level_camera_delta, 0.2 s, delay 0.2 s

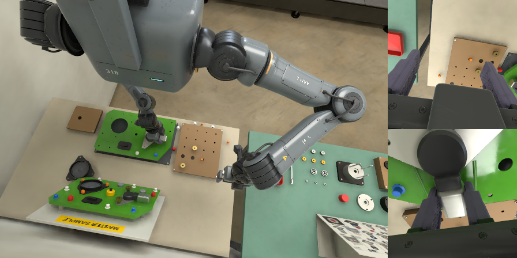R -125 1062 406, 17 98 -3, 16 1 99, 36. L 190 815 141, 0 100 0, -99 0 17, 94. Base. Camera 1135, 5 92 40, 100 -5 0

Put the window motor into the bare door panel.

R500508500500500500465 L500500500 B500500500
